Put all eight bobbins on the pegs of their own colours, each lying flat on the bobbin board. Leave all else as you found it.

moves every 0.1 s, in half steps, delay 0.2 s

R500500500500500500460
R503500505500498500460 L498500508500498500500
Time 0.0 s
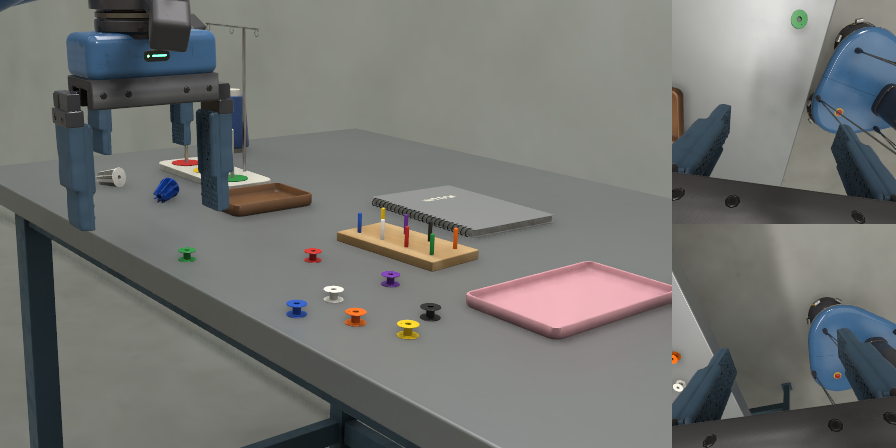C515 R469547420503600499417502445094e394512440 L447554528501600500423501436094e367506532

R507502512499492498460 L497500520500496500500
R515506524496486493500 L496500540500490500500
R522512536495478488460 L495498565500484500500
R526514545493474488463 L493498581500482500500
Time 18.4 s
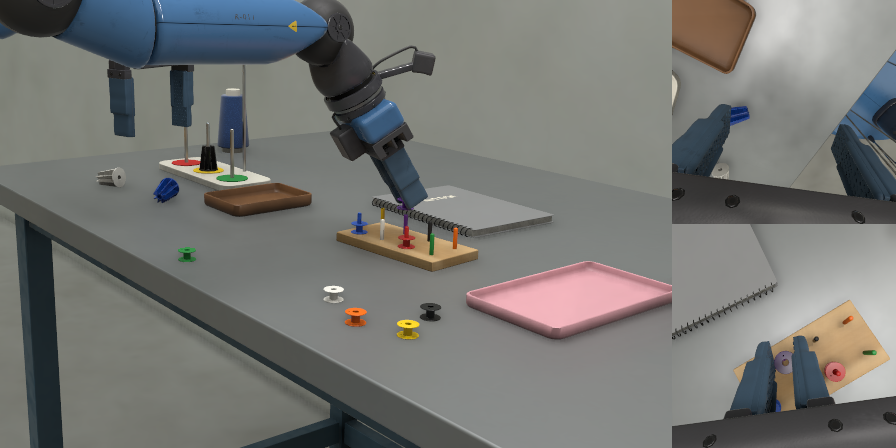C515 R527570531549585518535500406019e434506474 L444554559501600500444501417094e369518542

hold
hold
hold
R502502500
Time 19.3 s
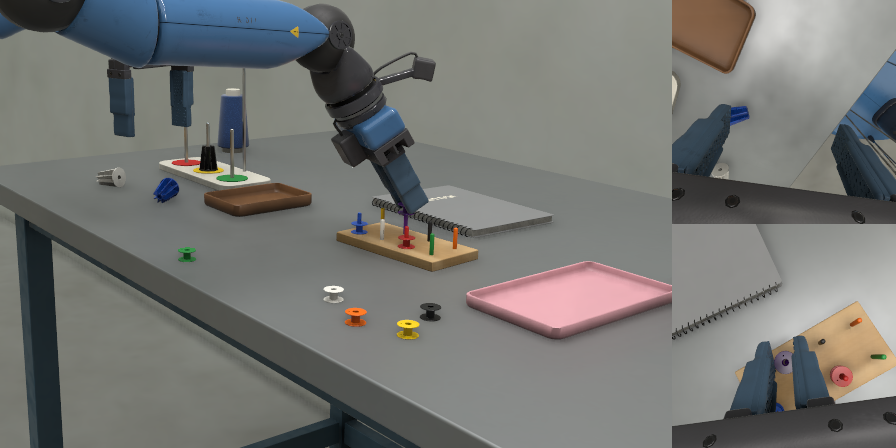C515 R527571531549585519536500407019e435505475 L444554559501600500444501417094e369518542

R500510500
R500510500
R500510500
R500510500
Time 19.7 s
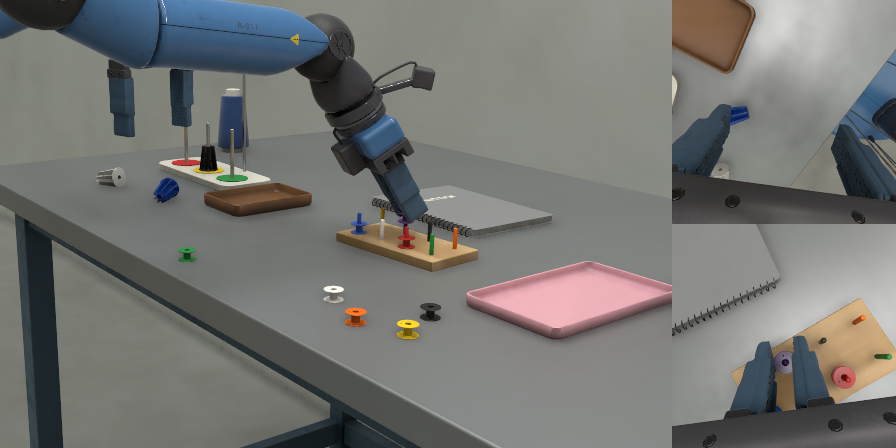C515 R527574531549585519536500407019e435504475 L444554559501600500444501417094e369518542

R500510500
R500510500500500500510
R498506500500500500508
R498502500
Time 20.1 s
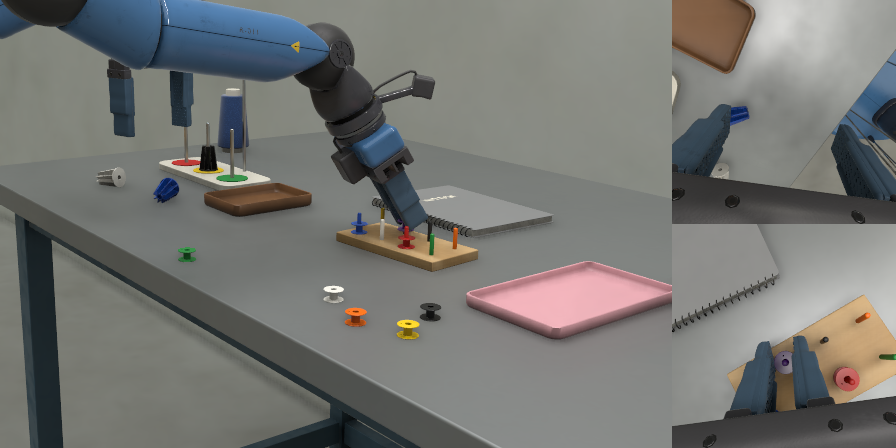C515 R527577531549585519536500407019e436504476 L444554559501600500444501417094e369518542

hold
hold
hold
hold
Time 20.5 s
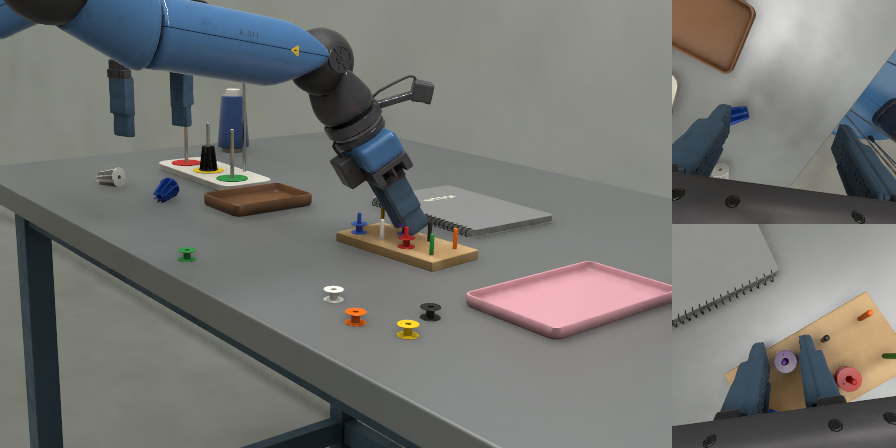C515 R527577531549585519536500407027e436504476 L444554559501600500444501417094e369518542

hold
R500486500
R499472496
R490462475500502500500
R479462450500504500510
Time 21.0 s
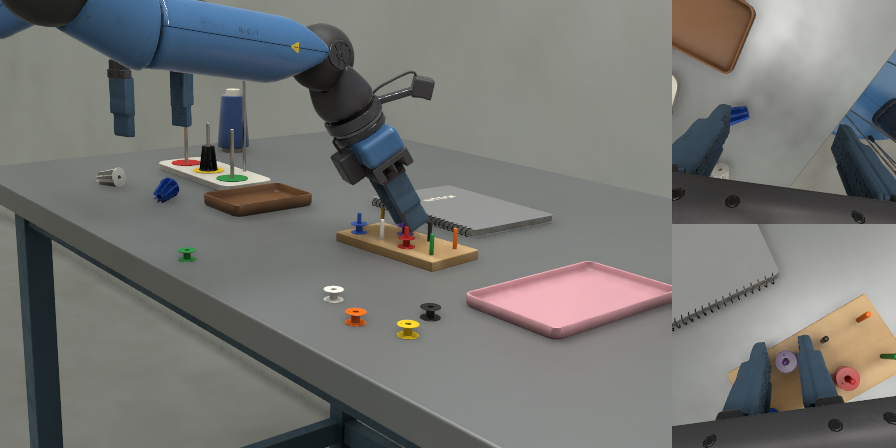C515 R527575531549585519536500407027e436504476 L444554559501600500444501417094e369518542

R470474429500508500500
R465486415500510502500
R464496411500512502500
R464500411500514502500
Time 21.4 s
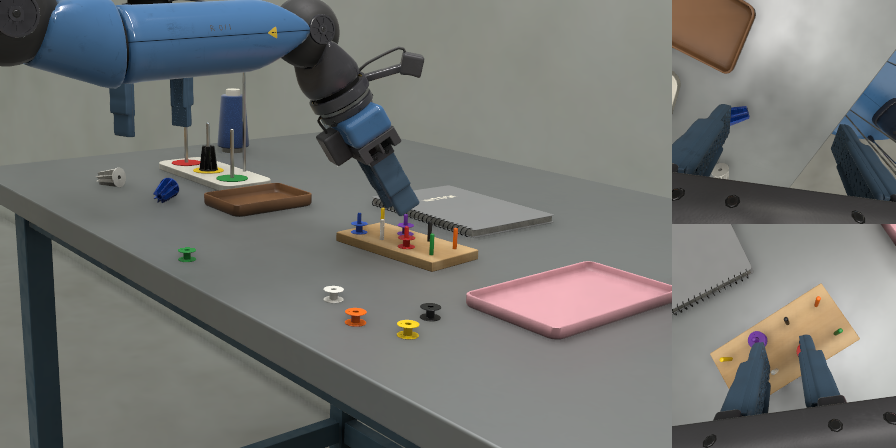C515 R521568517549585516531500405037e425515465 L444554559501600500444500417094e369518543

R464502411500514502500
R464502411500514502500
R464508411498514501500
R463512413498512501500
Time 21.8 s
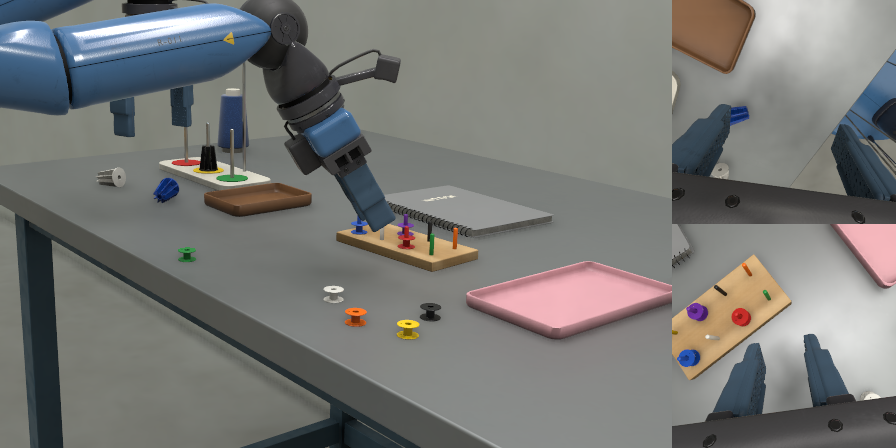C515 R513568497550586511521501402037e413522454 L444554559501600500444500417094e369518543

R469520423500512502500
R474526438500512502500
R484526463500508500500
R494522484500506500500
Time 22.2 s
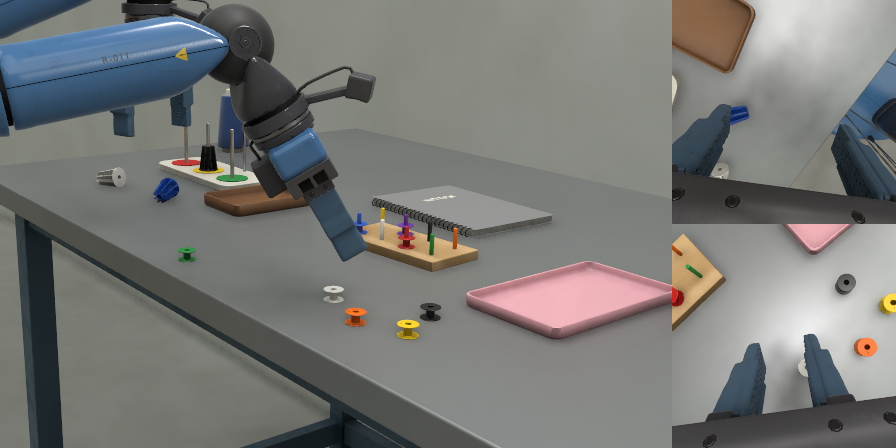C515 R506572480549587506512500401037e403525447 L444554559501600500444501417094e369518542

R497512495
hold
R500500500
hold
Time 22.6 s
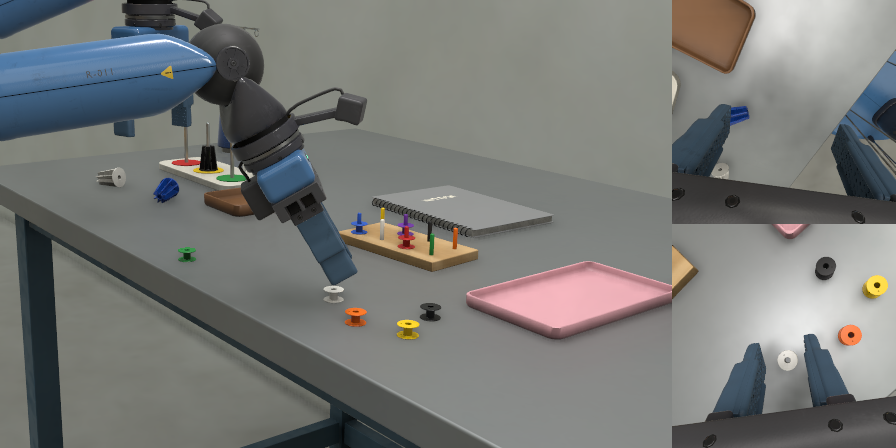C515 R505575478549587505509500400037e401525447 L444554559501600500444501417094e369518542

R500500500
R500508500
R500518500
R500520498
R500518498498500500463
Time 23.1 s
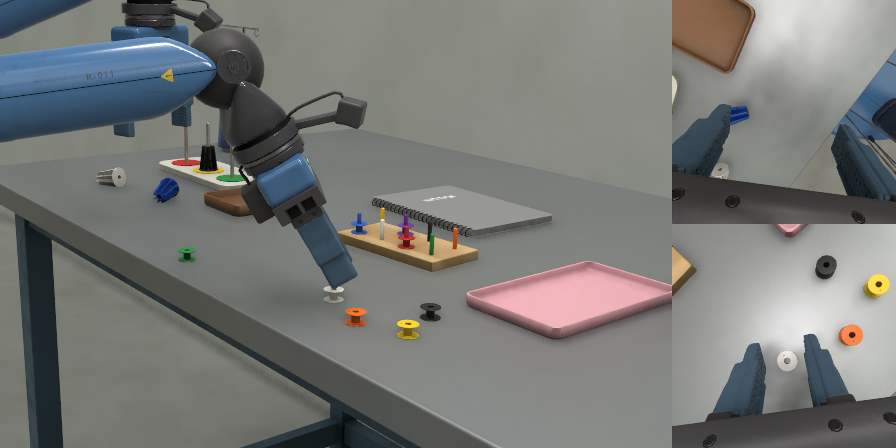C515 R505577478549587505509500400037e402525447 L444554559501600500444501417094e369518542

R500512500
R500506502
hold
hold
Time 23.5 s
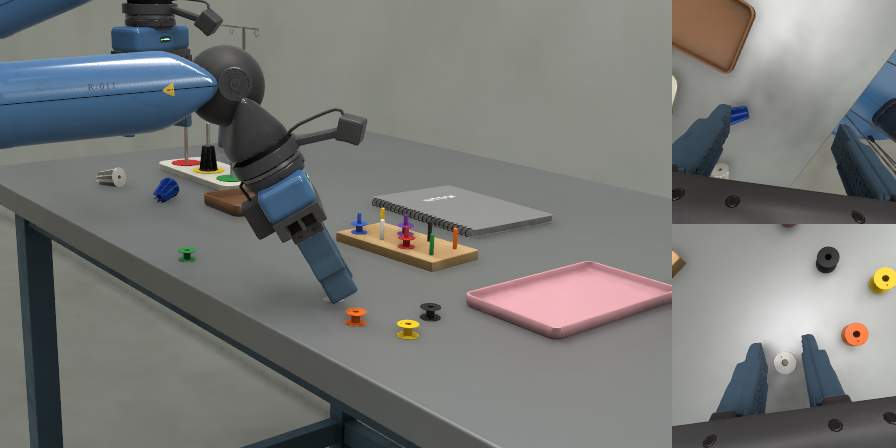C515 R506580478550587504509499400020e402525447 L444554559501600500444501417094e369518542

hold
R500486500502498500500
R501470504502496500500
R507452522500492500500
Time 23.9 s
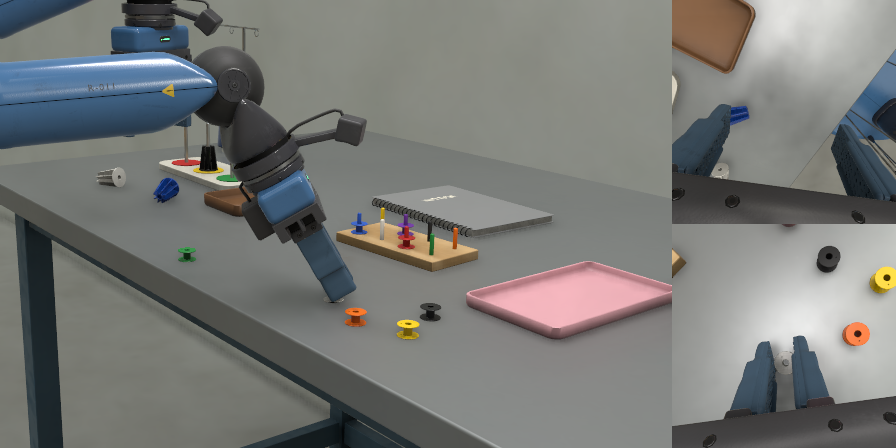C515 R506579478549587505510500400019e402525447 L444554559501600500444501417094e369518542

R514442545500490500500
R520452569500490500500
R527472585500488500500
R531486592500486500500
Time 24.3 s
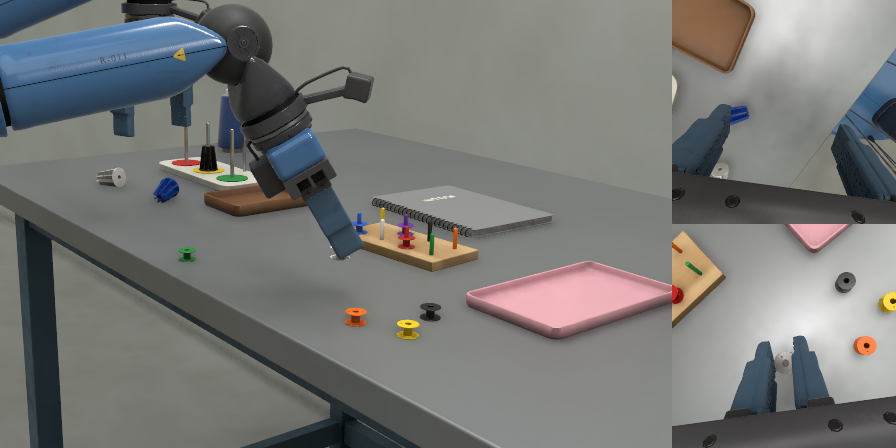C515 R508568487549587508516500401019e407524450 L444554559501600500444501417094e369518542

R531494594500488500500
R529498593500488500500
R527502591500488500500
R525506582502488500500
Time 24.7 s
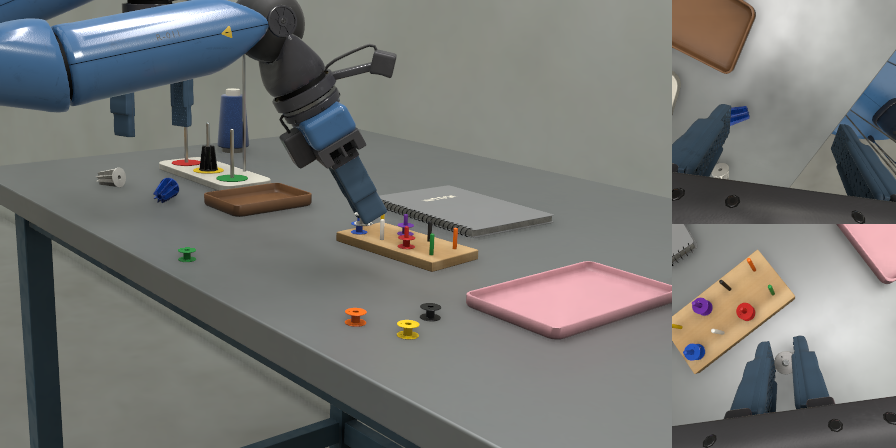C515 R515567508548587512526499403019e418519460 L444554559501600500444501417094e369518542

R520508571502488500500
R512512546500492498500
R507512524500494498500
R502508507
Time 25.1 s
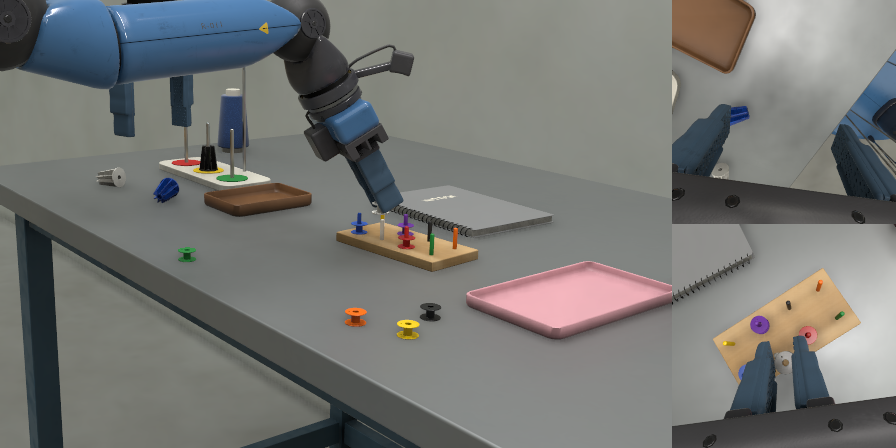C515 R520569524547587516533499406019e426513468 L444554559501600500444501417094e369518542

R500500500
hold
hold
R500500500
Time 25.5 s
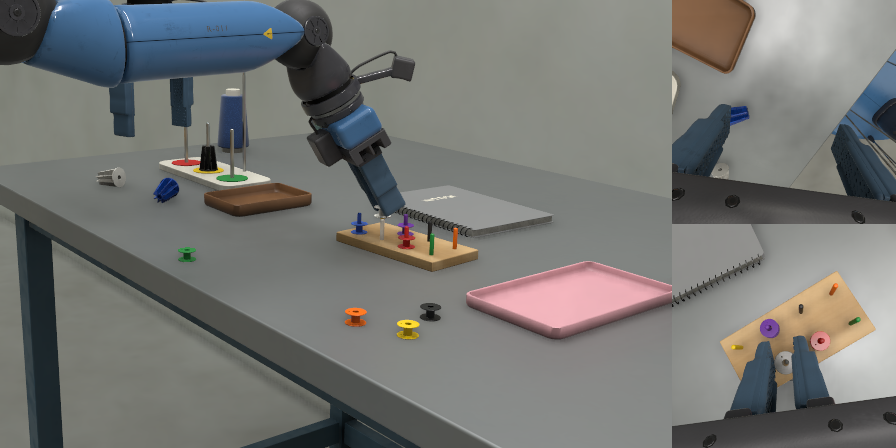C515 R520570525547587517535500406019e427512469 L444554559501600500444501417094e369518542

R500502500
R500506500
R500508500
R500508500
R500510500
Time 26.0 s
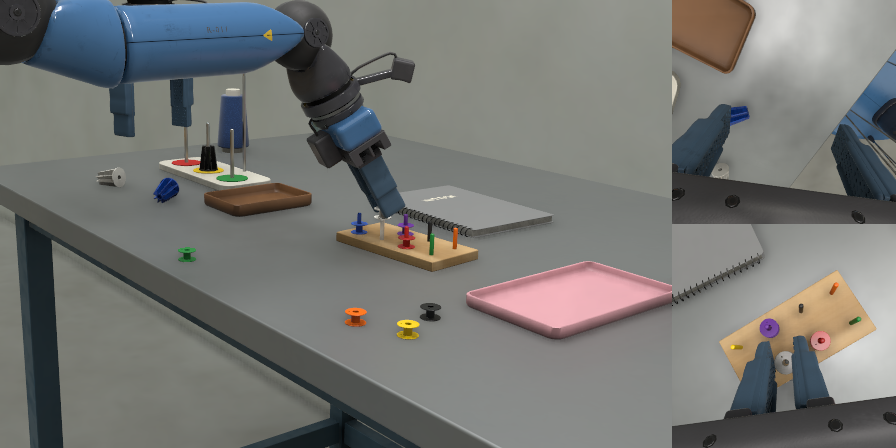C515 R520571525547587517535500406019e427512469 L444554559501600500444501417094e369518542

R500512500
R500510500
R499510498
R499510498
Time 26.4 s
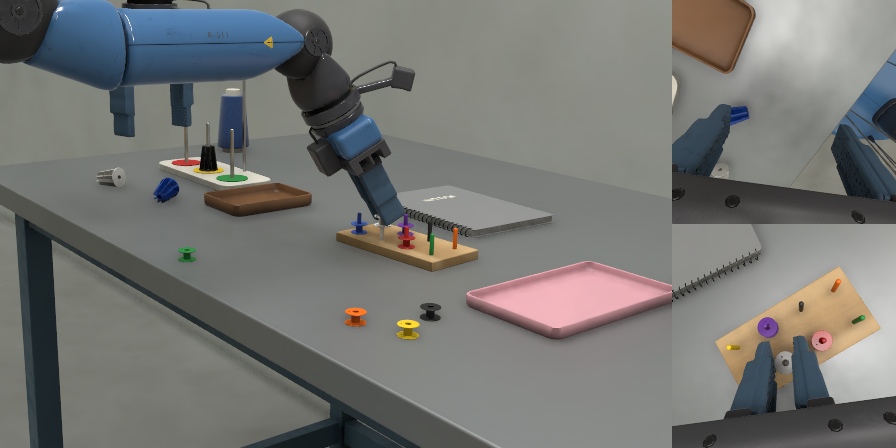C515 R520573525547587517535500406019e427512469 L444554559501600500444501417094e369518542

R500510500
R500510500
R500510500500500500510
R500508500500500500508
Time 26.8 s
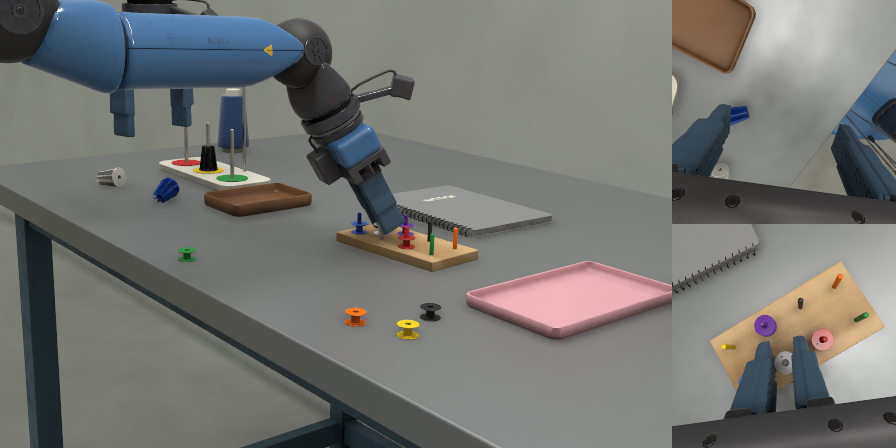C515 R520576525547587517535500406019e428512469 L444554559501600500444501417094e369518542

hold
hold
hold
hold
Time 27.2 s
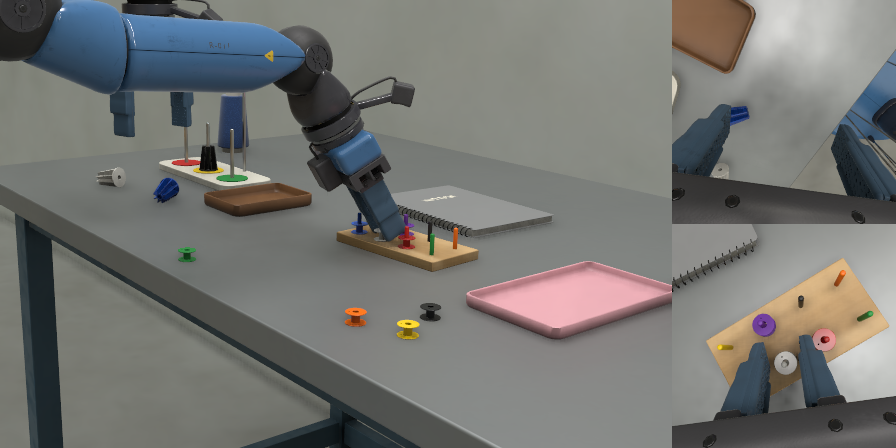C515 R520577525547587517535500406029e428511470 L444554559501600500444501417094e369518542

hold
hold
R498486500
R494472499
R473462493
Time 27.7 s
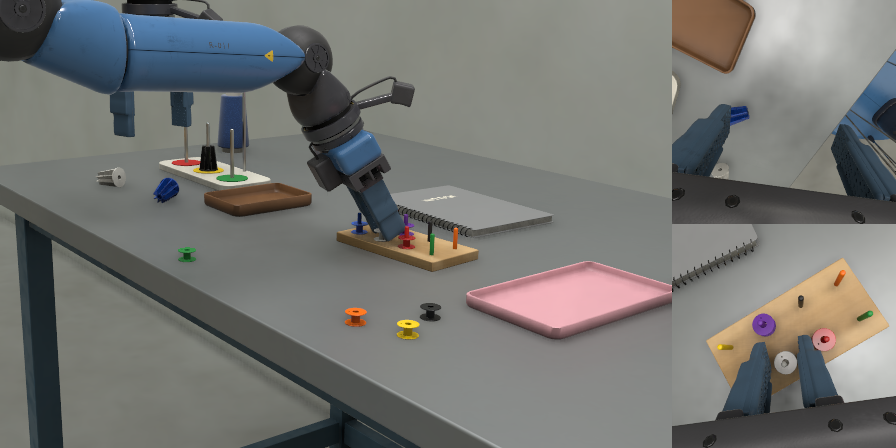C515 R520576524547587517535500406027e428512469 L444554559501600500444501417094e369518542

R448462487500498500510
R426474482500494500500
R413486479500492502500
R407494477500492502500
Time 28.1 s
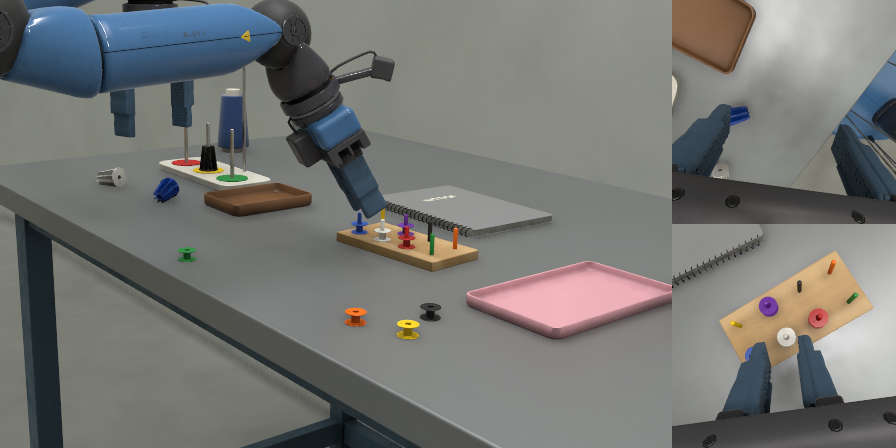C515 R510569522547587518537500407027e418518464 L444554559501600500444500417094e369518543

R407498477500492500500
R407502477500492502500
R407504477500492502500
R407508477500492502500
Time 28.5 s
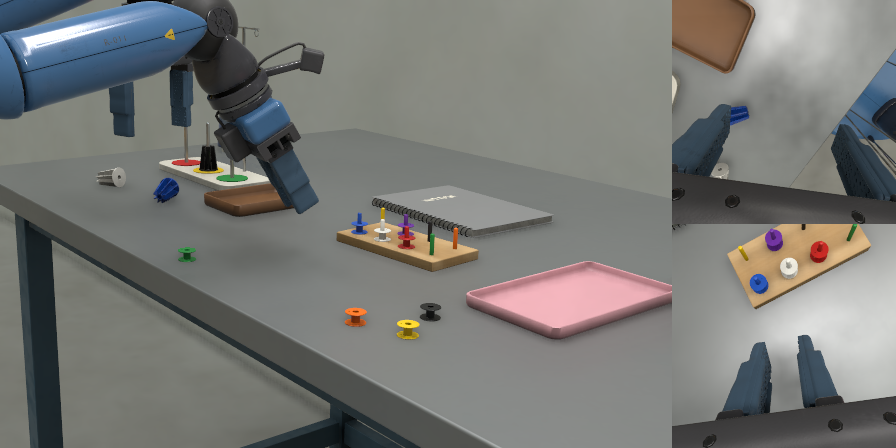C515 R489568517545587521542500409028e402524453 L444554559501600500444500417094e369518543

R409512478500492502500
R420520481500492500500
R436526485500492500500
R461526491500494502500
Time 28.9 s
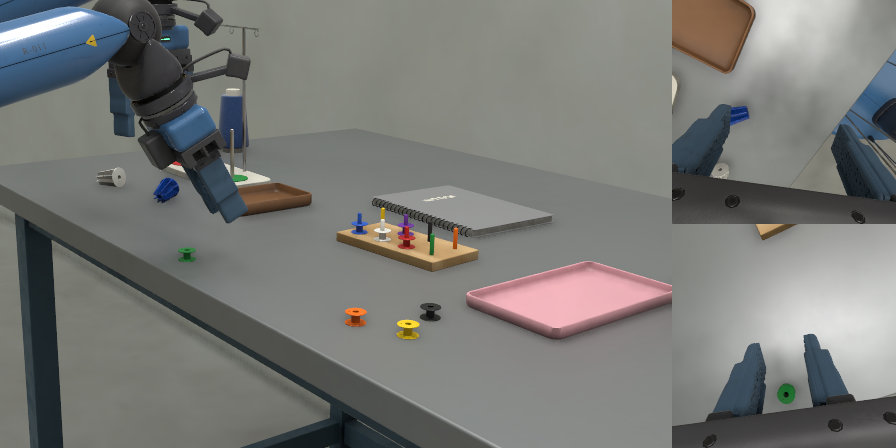C515 R469571512543587523548500412037e388526442 L444554559501600500444501417094e369518543

R483522496
R494514501500498500500
hold
hold
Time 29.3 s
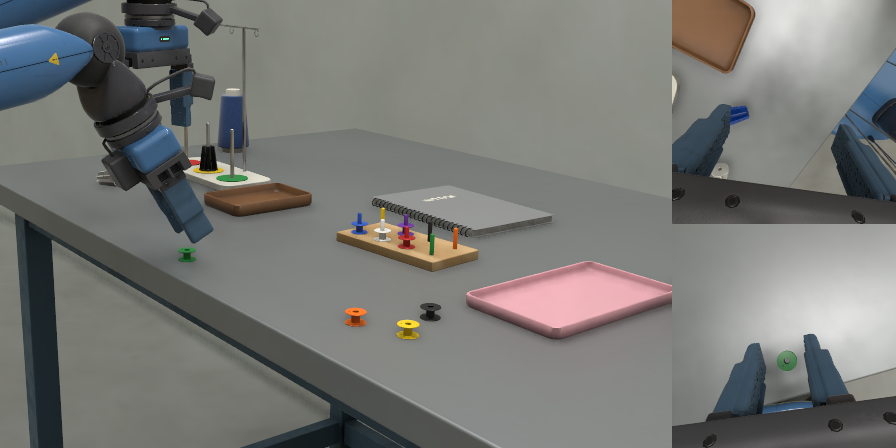C515 R464575510542588524550500414037e384526438 L444554559501600500444501417094e369518542

hold
R500508500
R500518500
R500520500
R500518500500500500463
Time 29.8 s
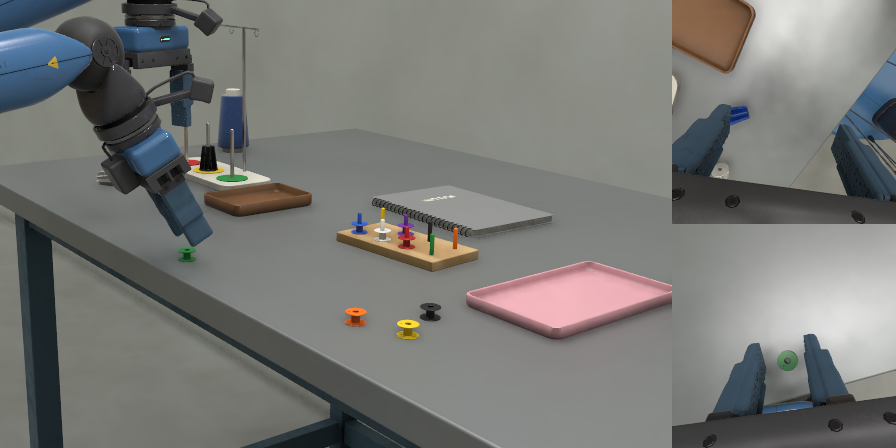C515 R464577511542587525551500414037e384526438 L444554559501600500444501417094e369518542

R500512500
R500506500
R500502500
hold
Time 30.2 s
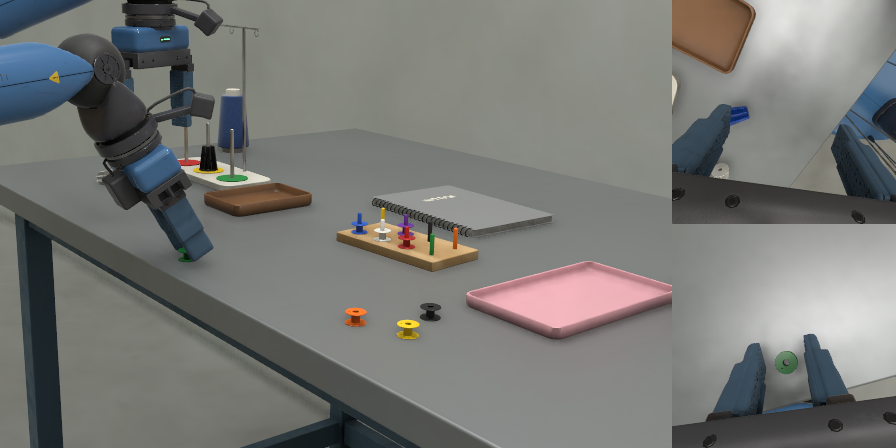C515 R464580511542588525551500414031e384526438 L444554559501600500444501417094e369518542

hold
R500486500500502500500
R504470499500504500500
R525456498500506500500
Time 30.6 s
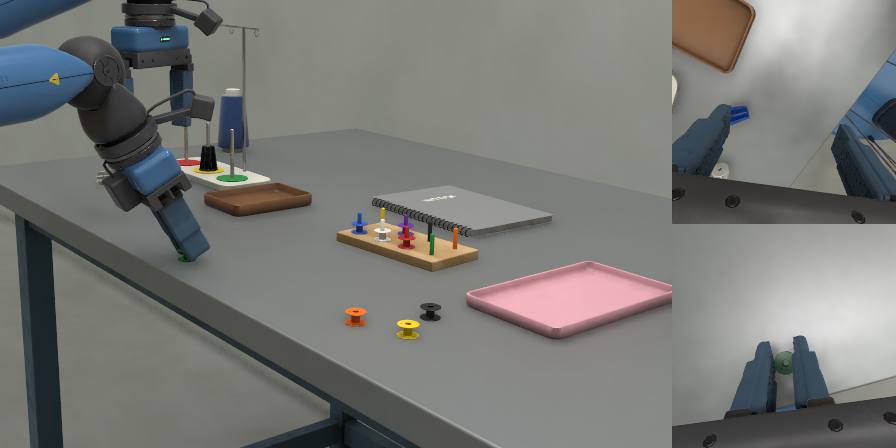C515 R464580511542588524550500414020e384526438 L444554559501600500444501417094e369518542

R549448500500508500500
R572456499500510500500
R589470499498510500500
R595482498498510500500
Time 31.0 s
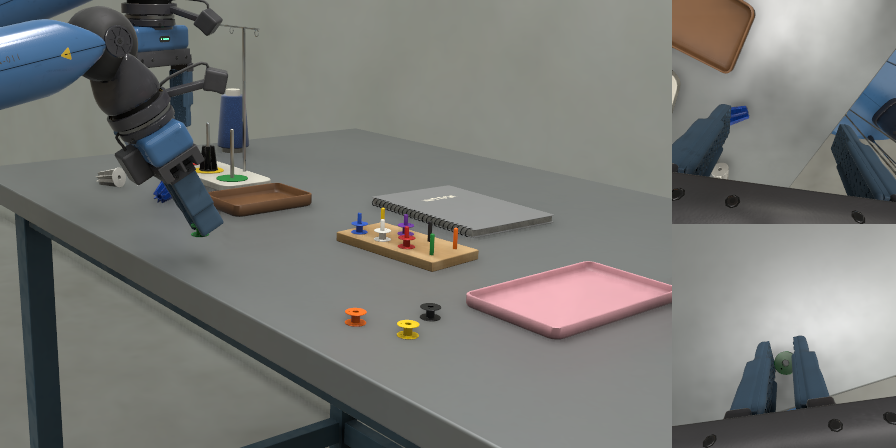C515 R469571510543587523547500412020e387526441 L444554559501600500444501417094e369518542

R595490498500510500500
R595494498500510500500
R593496498500510500500
R593498498500512498500
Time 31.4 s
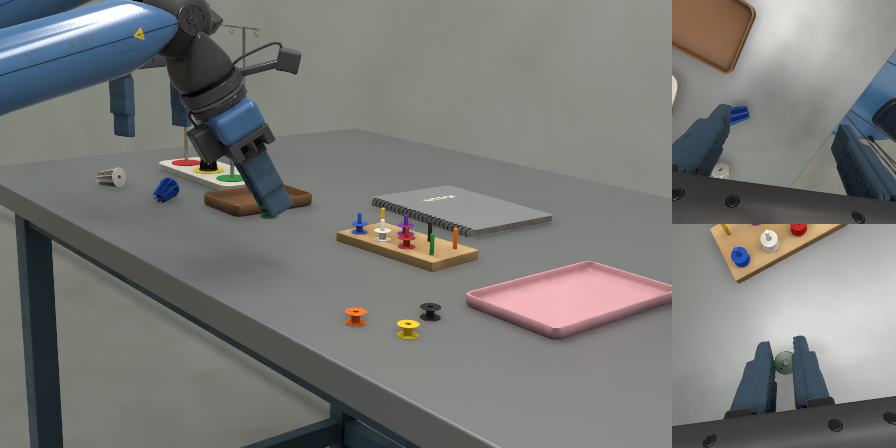C515 R493567510544588519539500408020e404524453 L444554559501600500444501417094e369518542

R595500498500512498500
R596502496500510500500
R593504498500510500500
R583506497500510498500
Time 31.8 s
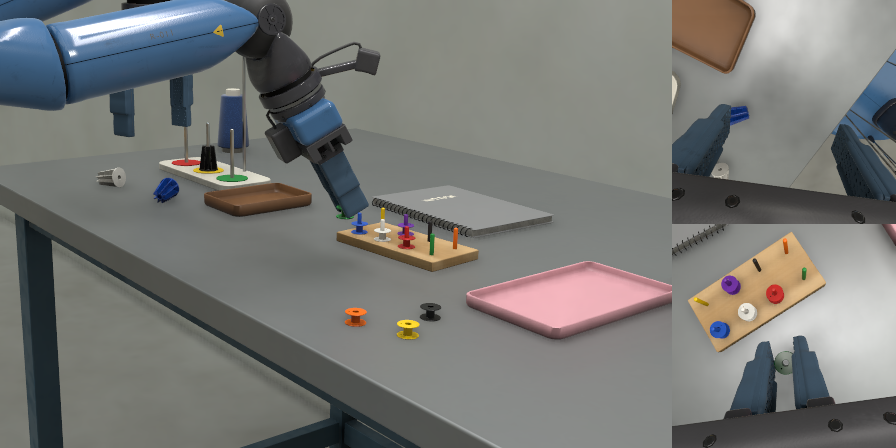C515 R514567510546588515531500405020e421517461 L444554559501600500444501417094e369518542

R568508498500510498500
R546510499
R525510500500504498500
R508506500
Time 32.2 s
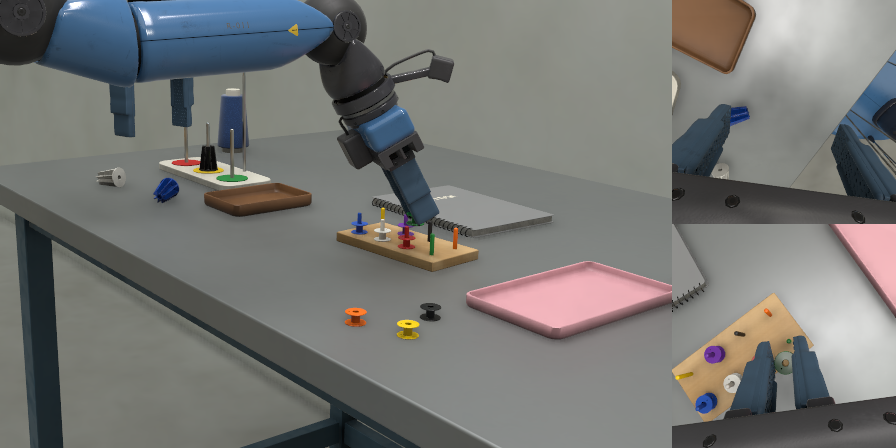C515 R532569509547588512524500403020e434509466 L444554559501600500444501417094e369518542

hold
hold
hold
hold
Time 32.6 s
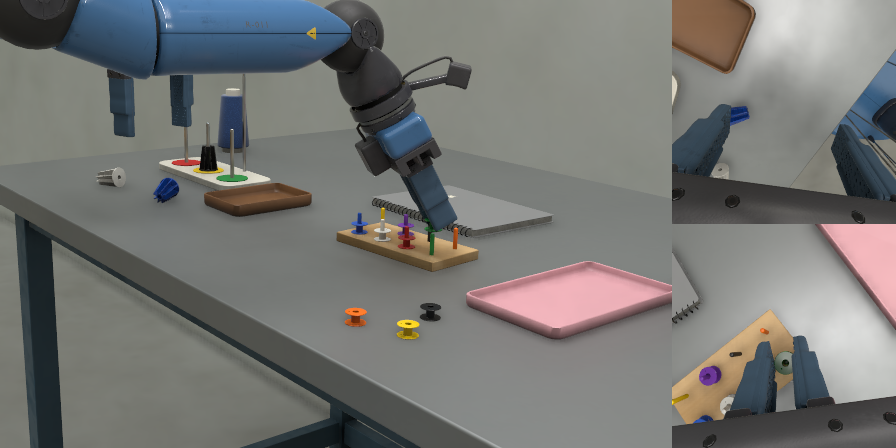C515 R533570509547587511523500403020e435508466 L444554559501600500444501417094e369518542

R500504500
R500506500
R500508500
R500510500
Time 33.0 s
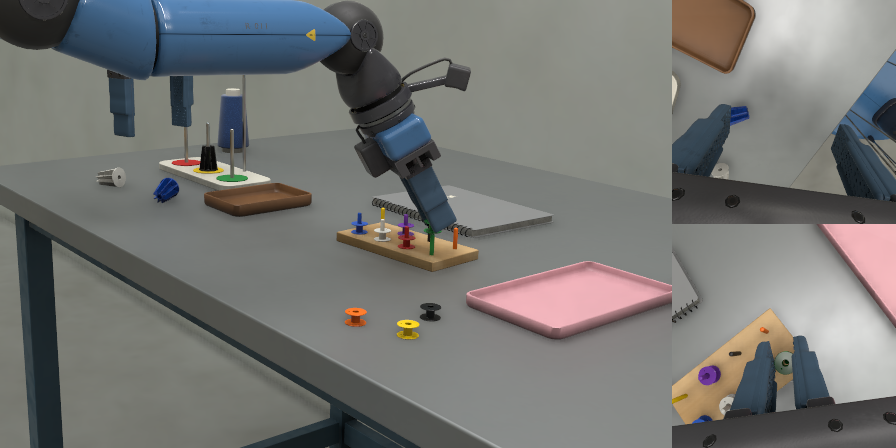C515 R533571509547587511523500403020e435508466 L444554559501600500444501417094e369518542

R500510500
R500510500
R500510500
R500510500
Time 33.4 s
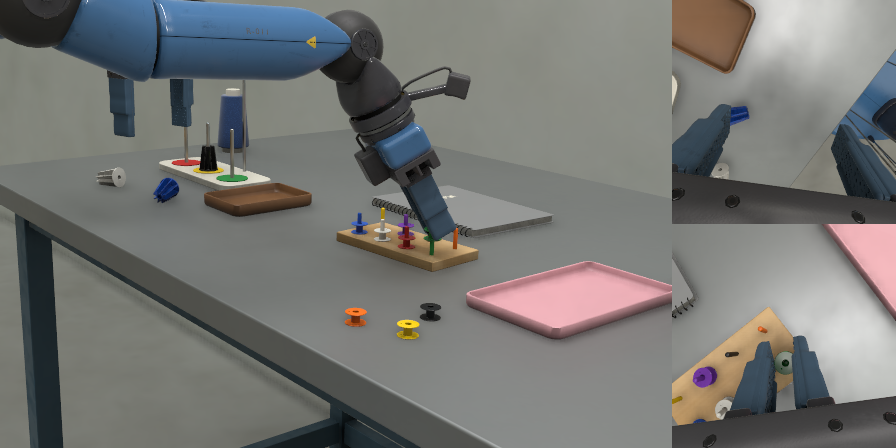C515 R534573509547587511523500403020e436508466 L444554559501600500444501417094e369518542

R498510500
R498510500
R500510500
R500508500500500500510
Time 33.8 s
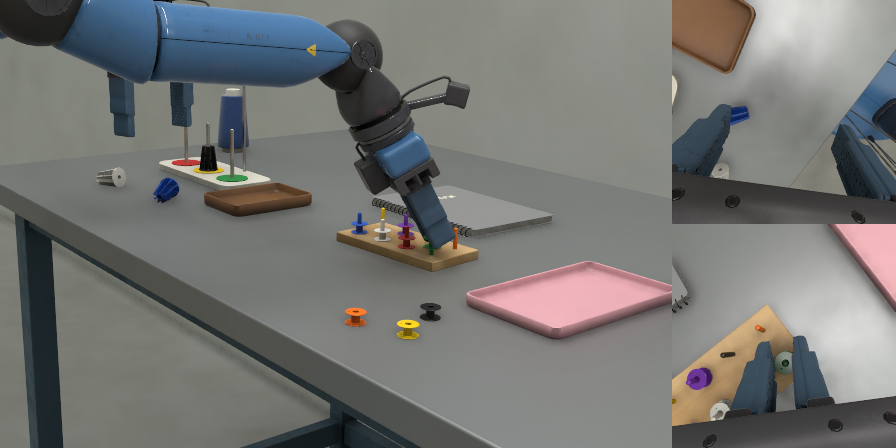C515 R533576509547587511523500403020e436508467 L444554559501600500444501417094e369518542

R500506500500500500508
hold
hold
hold
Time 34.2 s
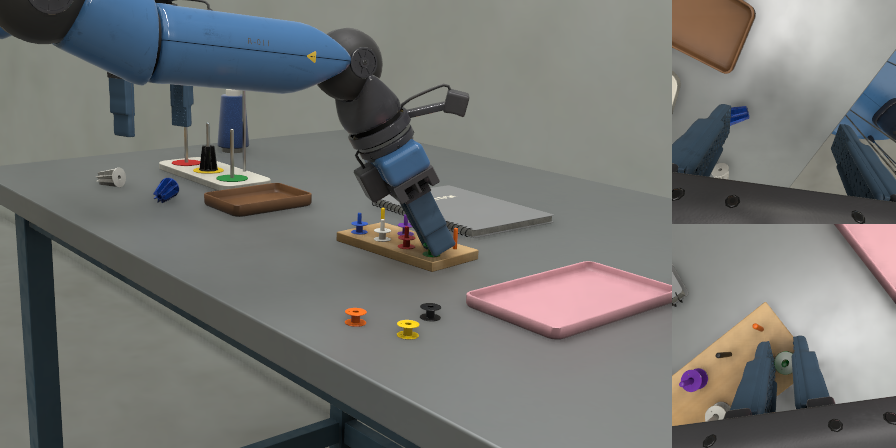C515 R533577509547587511523500403030e437507467 L444554559501600500444501417094e369518542

hold
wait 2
R500486500
R499472496
R497462477500502500500
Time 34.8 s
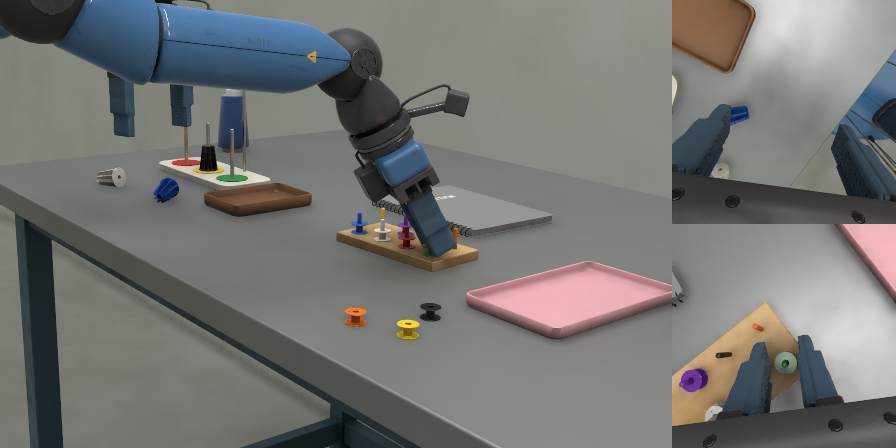C515 R534576509547587511523500403028e436507467 L444554559501600500444501417094e369518542

R495460453500504500510
R492472430500508498500
R490486415500512498500
R489496411499514498500
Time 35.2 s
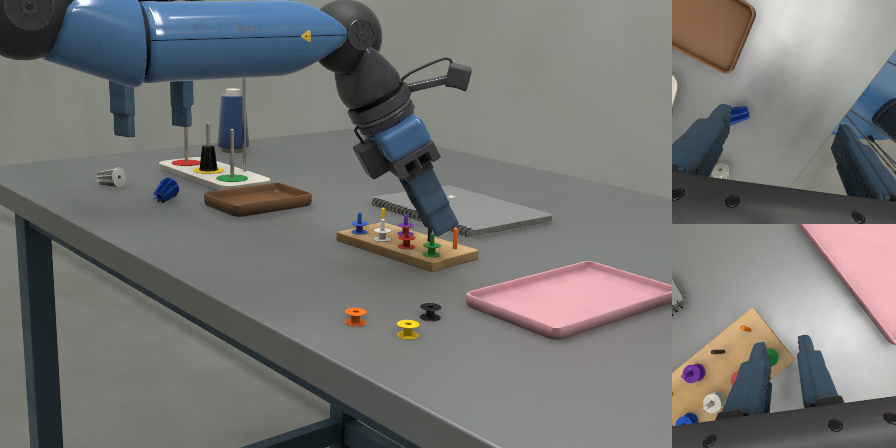C515 R533569500548587510519500402034e431512461 L444554559501600500444500417094e369518543

R491500409499516498500
R489506409500516498500
R490510413500516498500
R492520424499516498500
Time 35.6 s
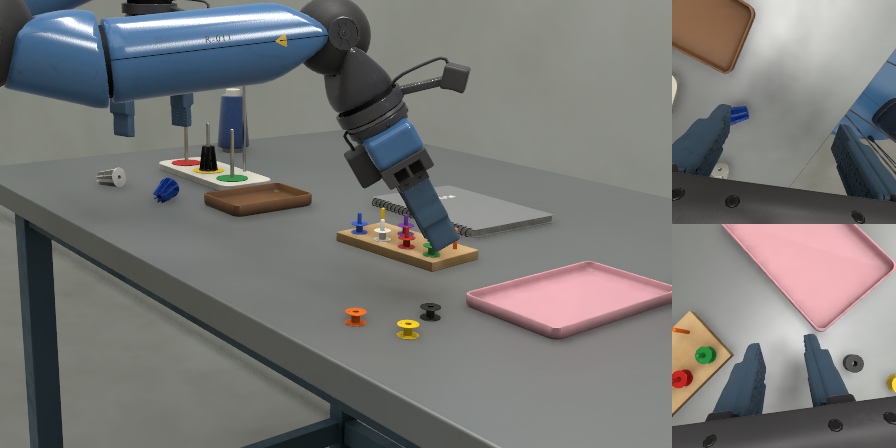C515 R530568480551586504508500400038e424517453 L444554559501600500444501417094e369518542

R494526439499514498500
R494526464500510498500
R497520485500506498500
R499512496
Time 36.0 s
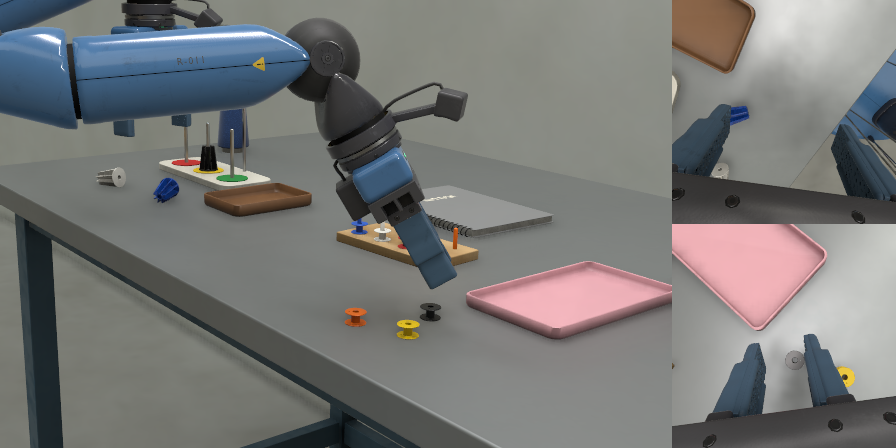C515 R529573466552585499498500400038e420520449 L444554559501600500444501417094e369518543

hold
hold
hold
R500510500
R500520500
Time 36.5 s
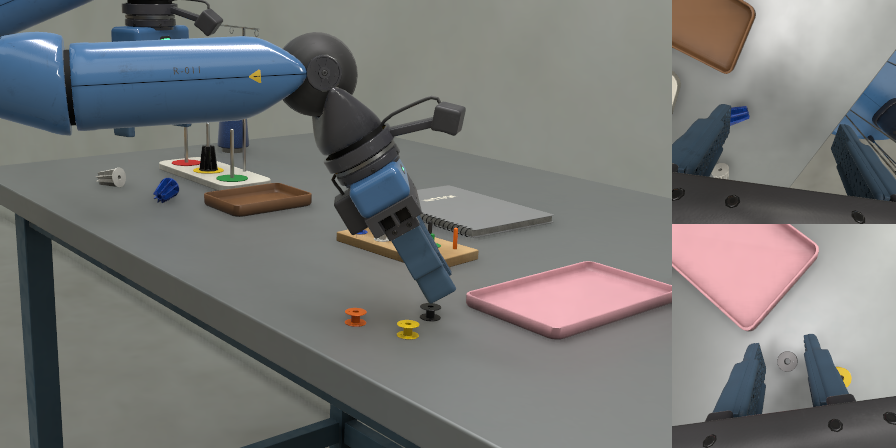C515 R529575466552585499497500400038e420520449 L444554559501600500444501417094e369518542

R500520500
R500516500500500500463
R500512500
R498506500
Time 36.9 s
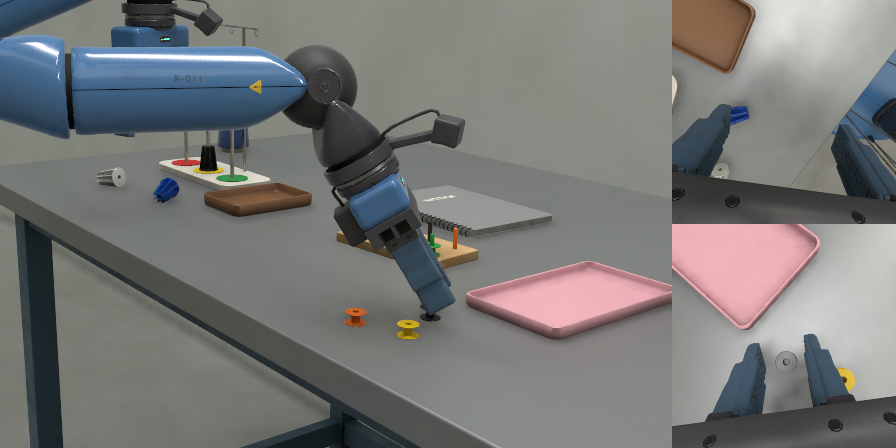C515 R529579466552585498497500400038e421519449 L444554559501600500444501417094e369518542

R498502500
hold
hold
R500486500500498500500
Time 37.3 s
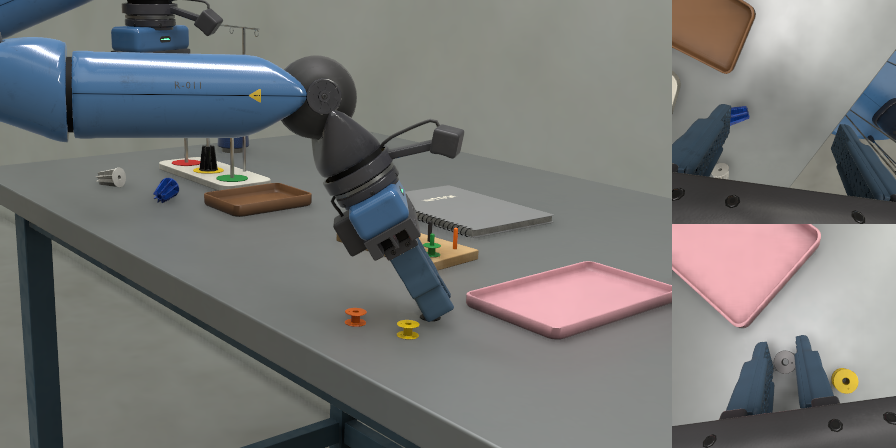C515 R529580466552585498497500400020e421519449 L444554559501600500444501417094e369518542

R501470504500496500500
R503456523500492500500
R503446546500490500500
R506454569500488500500
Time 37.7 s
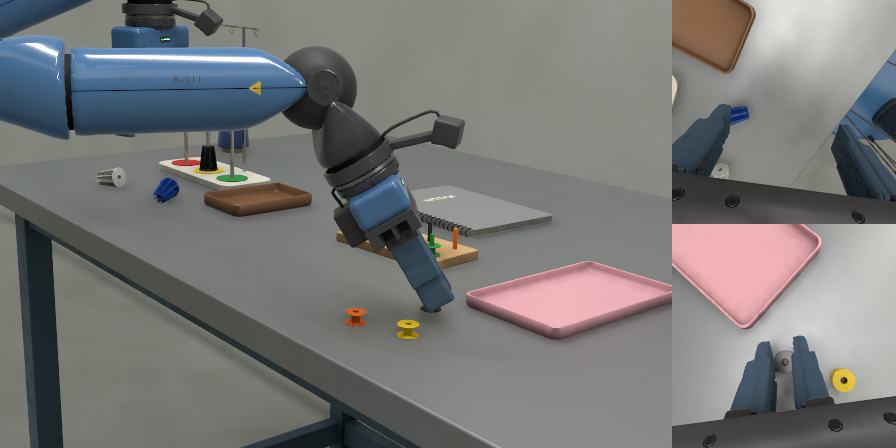C515 R529576467552585500499500400019e421520449 L444554559501600500444501417094e369518542

R508470586500486500500
R510484593500486500500
R510492595500486500500
R508496595500486500500
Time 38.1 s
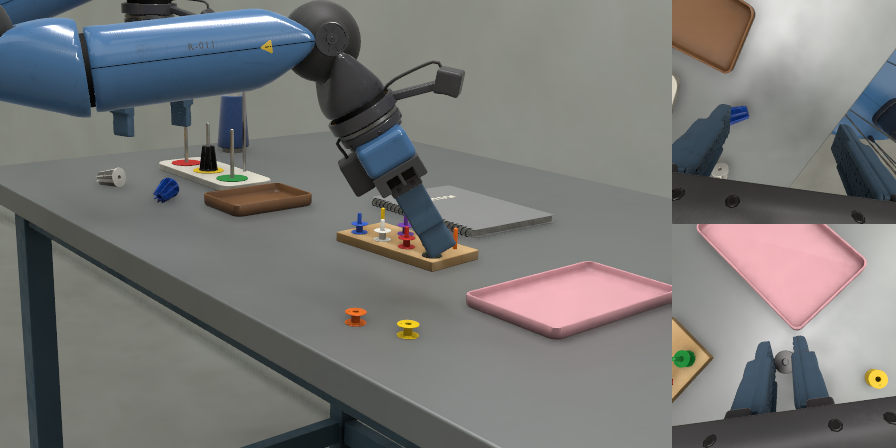C515 R530567483552585505509500400019e425517455 L444554559501600500444501417094e369518542

R508498595500486500500
R508500595500486500500
R509502593502488500500
R507506582502488500500
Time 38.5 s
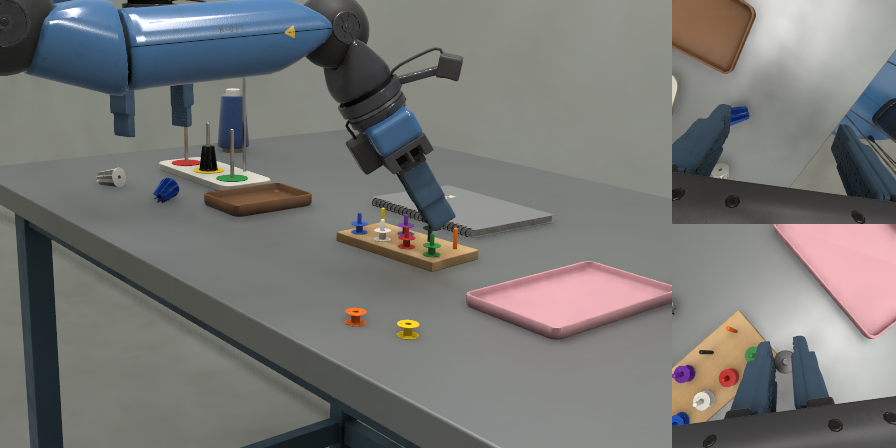C515 R532567504551585510519499402019e432511464 L444554559501600500444501417094e369518542

R506510569500488500500
R503512546500490500500
R501510523500494500500
R500506508
